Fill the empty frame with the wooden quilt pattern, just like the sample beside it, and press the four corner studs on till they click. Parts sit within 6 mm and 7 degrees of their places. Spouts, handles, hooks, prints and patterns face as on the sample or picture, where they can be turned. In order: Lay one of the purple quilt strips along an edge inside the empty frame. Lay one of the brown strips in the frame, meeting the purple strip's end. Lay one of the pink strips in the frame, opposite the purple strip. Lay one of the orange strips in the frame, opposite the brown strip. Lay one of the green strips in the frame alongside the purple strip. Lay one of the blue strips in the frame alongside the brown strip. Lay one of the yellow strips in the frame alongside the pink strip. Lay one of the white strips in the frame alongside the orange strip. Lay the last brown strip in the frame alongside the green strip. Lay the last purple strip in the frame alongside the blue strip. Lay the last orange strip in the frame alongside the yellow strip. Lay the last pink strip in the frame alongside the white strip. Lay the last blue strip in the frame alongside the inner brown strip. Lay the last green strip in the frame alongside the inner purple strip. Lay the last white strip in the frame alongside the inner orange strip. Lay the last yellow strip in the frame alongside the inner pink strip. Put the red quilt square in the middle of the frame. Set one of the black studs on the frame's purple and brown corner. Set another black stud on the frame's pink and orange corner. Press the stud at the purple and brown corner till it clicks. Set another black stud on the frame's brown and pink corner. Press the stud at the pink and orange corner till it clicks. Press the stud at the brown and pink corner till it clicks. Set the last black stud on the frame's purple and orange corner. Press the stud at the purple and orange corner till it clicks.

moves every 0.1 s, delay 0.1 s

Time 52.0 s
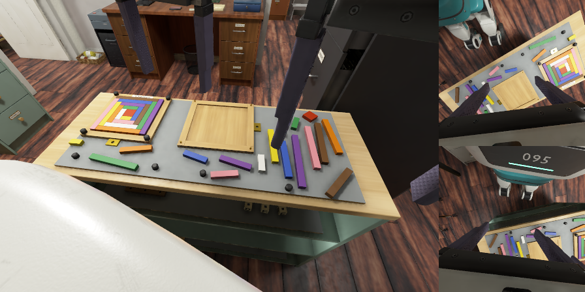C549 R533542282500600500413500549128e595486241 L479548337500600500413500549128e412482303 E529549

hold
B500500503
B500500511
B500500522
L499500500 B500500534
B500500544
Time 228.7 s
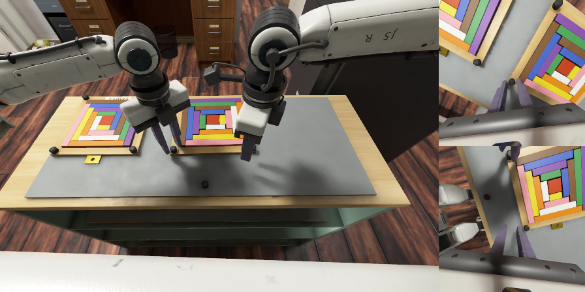C554 R518598316500600500536500593026e589514297 L468606326500600500578500563026e399543297 E502555

hold
hold
hold
hold
L500502500
L500504500
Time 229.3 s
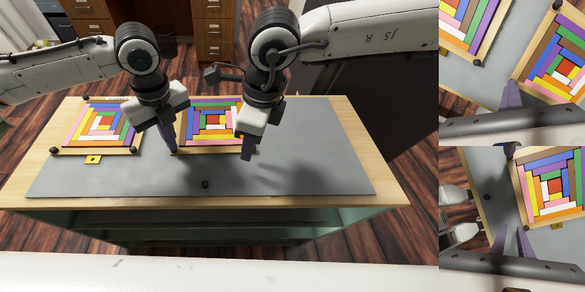C554 R518598316500600500536500593026e589514297 L468606326500600500578500563000e399543297 E502555

hold
hold
L500505500
L500508500
L500510500
L500512499
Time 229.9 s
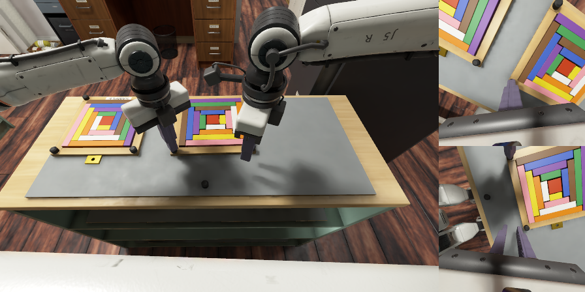C554 R518598316500600500536500593026e589514298 L468607326500600500578500563000e399543297 E502555

L500514500
L499515500
hold
hold
R494502498500500501500 L499506500
R486505493501500504500 L499497500
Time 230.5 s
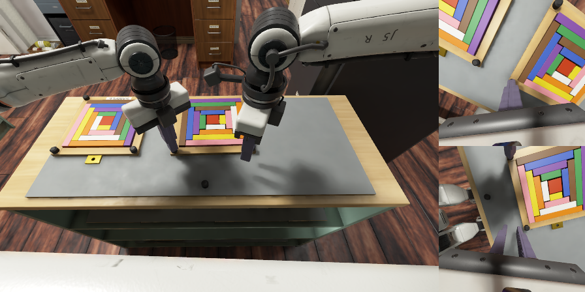C554 R518598316500600500536500593026e589514298 L468607326500600500578500563000e399544297 E502555

R471508485503500507500 L494489500
R459510477504500510500 L487483500
R454510473504500511500 L474484501
R455509475504500510500 L465488502
R467509482503500509500 L470490502
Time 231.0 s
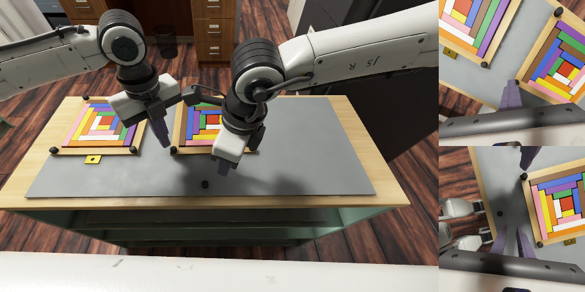C554 R499602305484599506536500593026e581518301 L460600326500600500577500563000e392540292 E502555

R480509489502500507500e495505503 L482493500
R492506495501500505500 L493496500
hold
hold
hold
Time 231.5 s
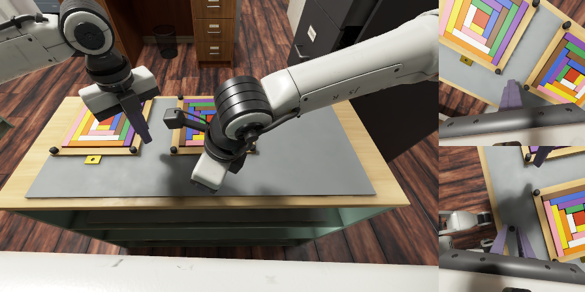C554 R491605301476597509536500593026e579519302 L453598326500600500578500563000e389539289 E502555

hold
hold
R501509500
R501516500
R501515500
R500509500
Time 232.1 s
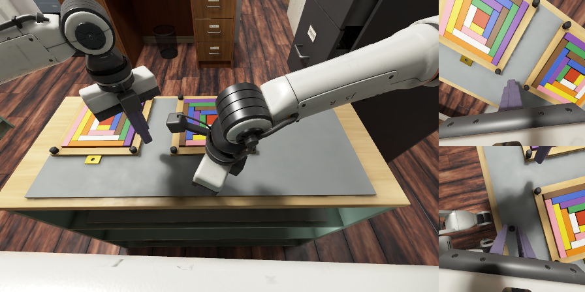C554 R491610301476597509536500593026e579522302 L453598326500600500578500563000e389539289 E502555

R500504500
R500502500
hold
hold
R500500500500500499474
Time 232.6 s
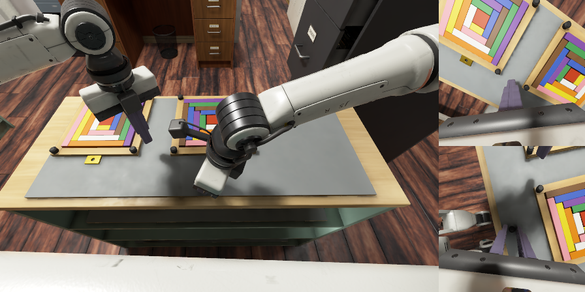C554 R491611301476597509536500593026e579523302 L453598326500600500578500563000e389539289 E502555

hold
hold
hold
hold
hold
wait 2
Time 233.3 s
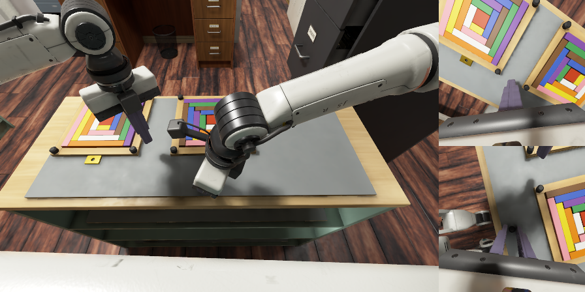C554 R491611301476597509536500593018e578523303 L453598326500600500578500563000e389539289 E502555

hold
hold
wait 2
R500489500
R500478501
R502475507
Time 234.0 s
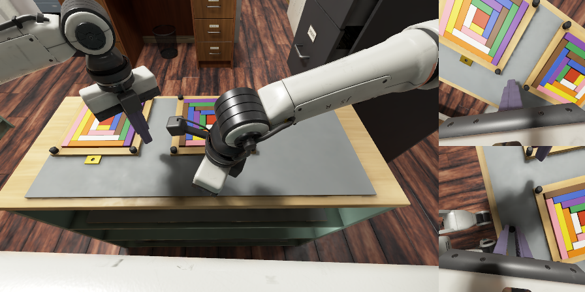C554 R491607301476597509536500593017e579520302 L453598326500600500578500563000e389539289 E502555

R506478514
R510482526
R514487536
R516492545e515499495
R518496550
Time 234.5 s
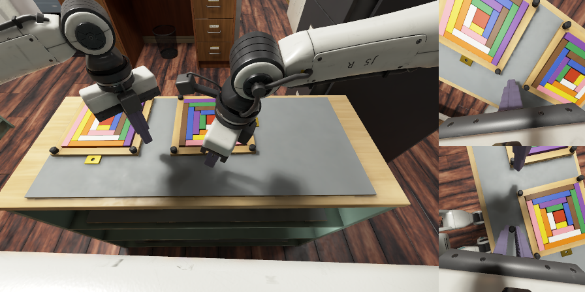C554 R497598317476597509536500593017e586518299 L453598326500600500578500563000e389539289 E502555

R520498553501500500500
R520500553
R520500553
R519500552
R519500553
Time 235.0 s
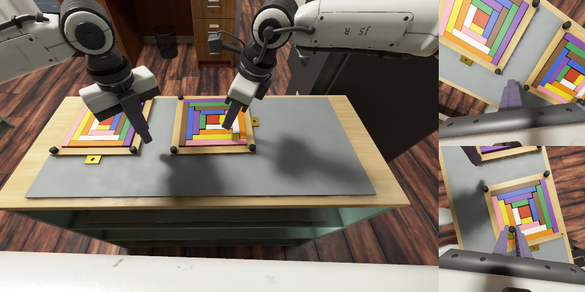C554 R508597346476597509536501593017e587523300 L453598326500600500578500563000e389539289 E502555

R520501553
R520501553
R519503552
R517507547
R514511541
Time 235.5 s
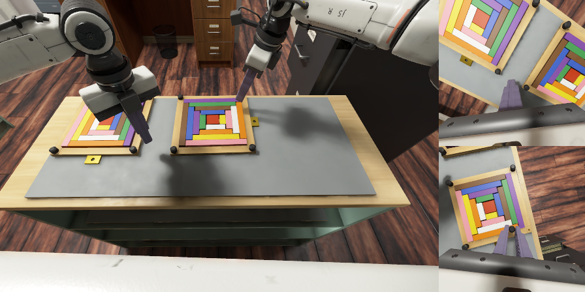C554 R518599373476597508536501593017e575530304 L453598326500600500578500563000e389539289 E502555

R511515531
R507517521
R503512511
hold
hold
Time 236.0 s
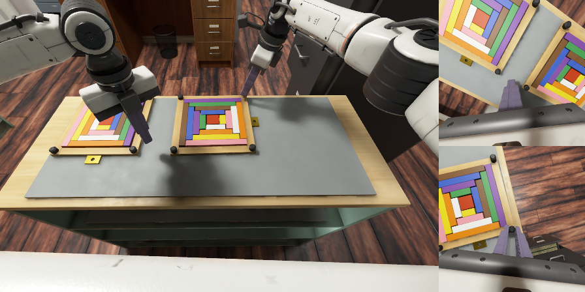C554 R522605383476597509536500593017e562535305 L453598326500600500578500563000e389539289 E502555

hold
R500501500
R500503499
R500505499
R500505499
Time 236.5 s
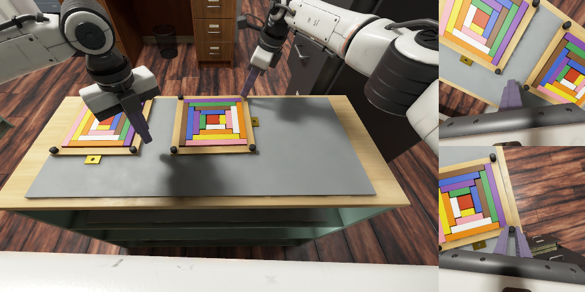C554 R522606382476597510536500593017e563536305 L453598326500600500578500563000e389539289 E502555

R500505500
R500505500
R500504500
hold
hold
R500501499500500500510
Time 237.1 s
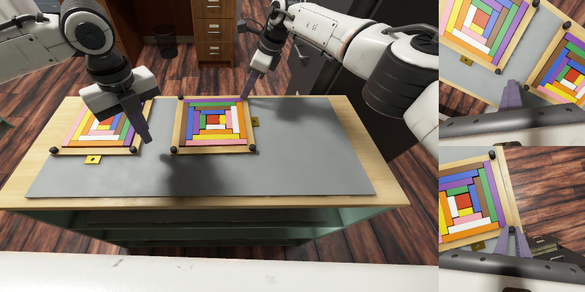C554 R522608383476597510536500593017e562537305 L453598326500600500578500563000e389539289 E502555

hold
hold
hold
hold
hold
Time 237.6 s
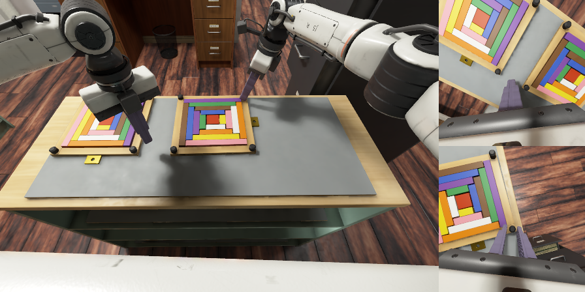C554 R522608382476597510536500593027e563537305 L453598326500600500578500563000e389539289 E502555

R500498501
R500493500
R499489500
R500492500
hold
hold
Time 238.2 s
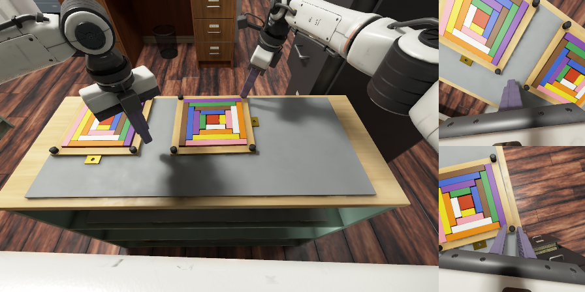C554 R522605382476597510536500593027e563535305 L453598326500600500578500563000e389539289 E502555

R500500500500500500473
hold
hold
hold
hold
hold
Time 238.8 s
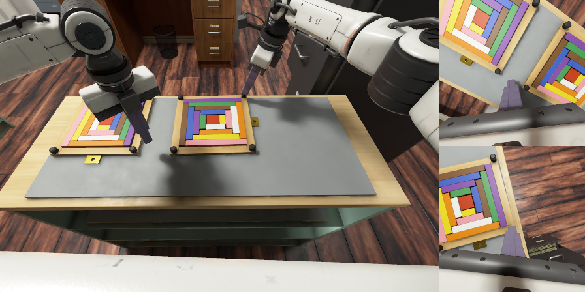C554 R522605382476597510536500593000e563535305 L453598326500600500578500563000e389539289 E502555

hold
R500502500
R500504500
R500504500
hold
hold
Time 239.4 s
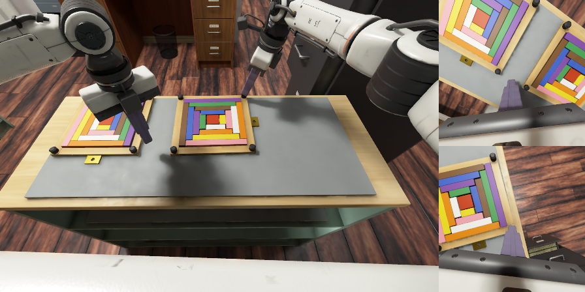C554 R522606382476597510536500593000e563535305 L453598326500600500578500563000e389539289 E502555

R500505500
R500508500
R500512500
R500515500 L500501501
R500517499499500499500
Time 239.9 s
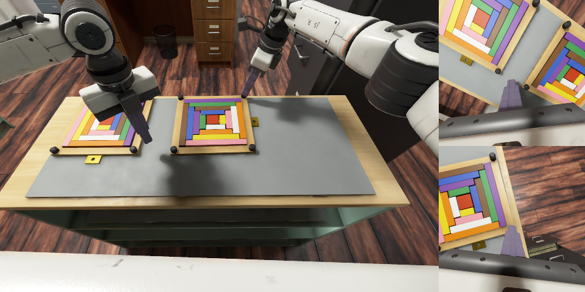C554 R522607383476596510536499593000e563536306 L453598327500600500578500563000e389540290 E502555

R500519500
hold
hold
hold
R500511500 L499499502500500500540
R501502499499500499540 L498496502500500500540
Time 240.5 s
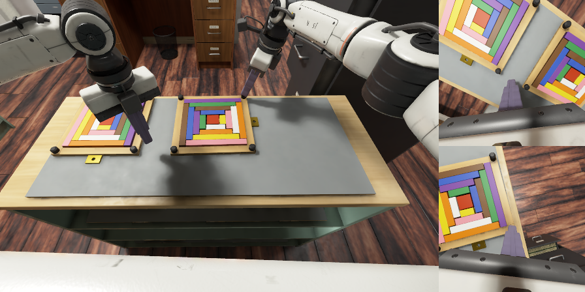C554 R522607383476597510536499593000e562536306 L453598327500600500578500563000e389539290 E502555

R504494495499500499540 L497492502500500500540
R509486491499500498540 L495488501500501500540
R516482485498500496540 L494485500500500500540
R522483479497500494540 L493484500500500500537
R528479474497500494539 L493484500
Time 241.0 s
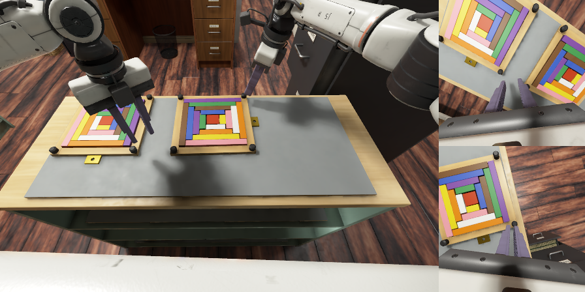C554 R527601377481598507536500593032e574530304 L451592327500600500578500563052e387537288 E502555

R532472470498500494500e540472488 L493483500
R533469469497500494500e536472485 L493483500
R532469469497500494500 L493484500
R529472472496500494500 L494486500
R525476476496500494500 L495488500
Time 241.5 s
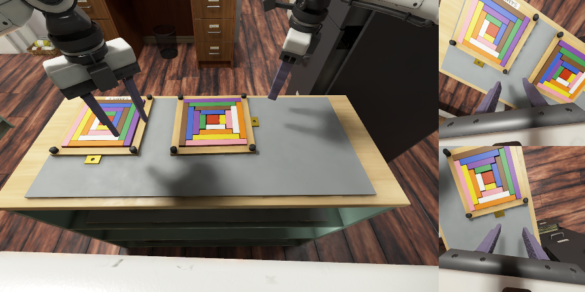C554 R544586362493600504536499593060e593517296 L447583327500600500578500563060e386533287 E502555

R518482482497500494500 L496491500
R512489488498500495500 L497494501
R506495495
R502498499
L500500500
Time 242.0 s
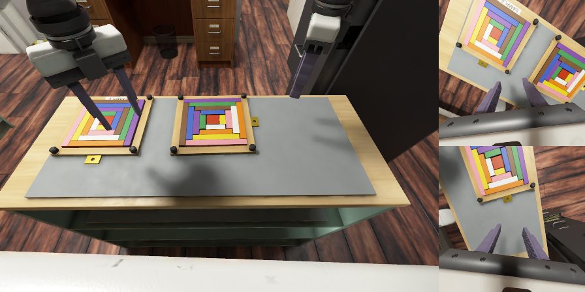C554 R551579355500600501536499593060e596513294 L445579327500600500578500563060e385532286 E502555

hold
hold
hold
hold
hold
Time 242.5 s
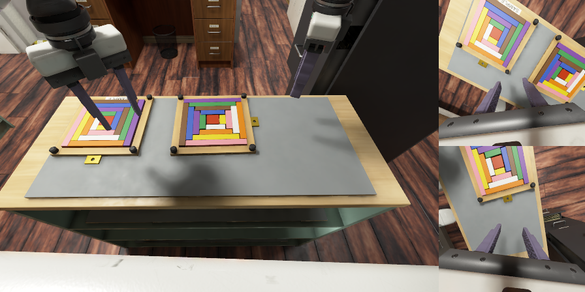C554 R551579355500600500536500593060e596513294 L445579327500600500578500563060e385532286 E502555

hold
hold
hold
hold
hold
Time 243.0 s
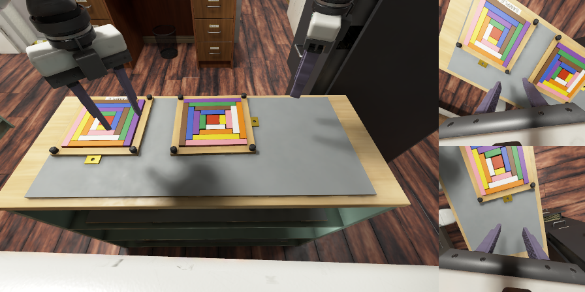C554 R551579355500600500536500593060e596513294 L445579327500600500578500563060e385532286 E502555

done
